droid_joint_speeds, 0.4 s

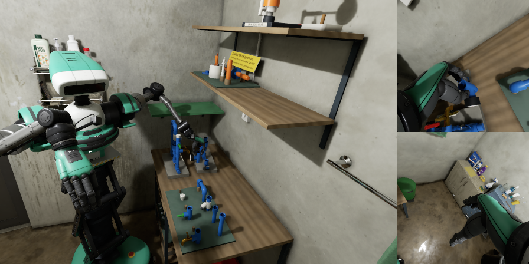R joints 92 48 -61 97 -113 94 -138, 535 -206 501, 0 0 -100, 100 0 0, 96, tips 15 -12 123, 21 106 124, 4 106 125, -13 107 122, -28 104 102. L joints 69 117 -94 127 43 -64 97, 263 564 215, 0 0 -100, -35 -94 0, 21, tips 15 -29 124, 24 -65 125, 6 -66 125, -10 -42 56, -22 -41 51. Torso joints 386. Base. Camera 1085 -368 939, -61 68 -42, 72 69 7

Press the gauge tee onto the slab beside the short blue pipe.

[0.00, 0.00, 0.00, 0.00, 0.00, 0.00, 0.00, 0.00, 0.000, 0.000, 0.000, 0.000, 0.000, 0.000, 0.000, 0.000, 0.000, 0.000, 0.000, 0.000, 0.000, 0.000, 0.000, -0.01, 0.17, 0.02, -0.56, 0.36, 0.52, -0.70, 0.94, 0.000, 0.000, 0.000, 0.000, 0.000, 0.000, 0.000, 0.000, 0.000, 0.000, 0.000, 0.000, 0.000, 0.000, 0.000, 0.000, 0.000, 0.000, 0.000]
